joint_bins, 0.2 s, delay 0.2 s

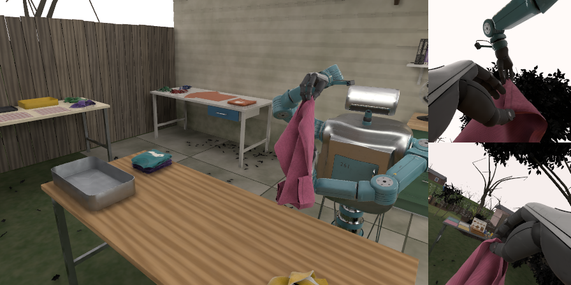R joints 128 20 -62 88 38 -95 71, 594 -97 1398, 71 9 -70, 69 -27 67, 0, tips 15 41 122, 21 56 124, 4 56 124. L joints 80 -10 -93 66 -87 -92 133, 542 -137 1193, 78 -31 54, 42 -39 -82, 32, tips 16 -24 125, 21 -70 125, 4 -71 125. Torso joints 246. Base. Camera 1528 270 1576, -72 -61 -34, -65 76 2

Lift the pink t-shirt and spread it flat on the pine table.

128 128 128 128 128 128 128 1 128 128 128 128 128 128 128 128 128 130 125 130 121 129 130 132 84 128 128 128 128 128 128 128 128 128 128 128 128 128
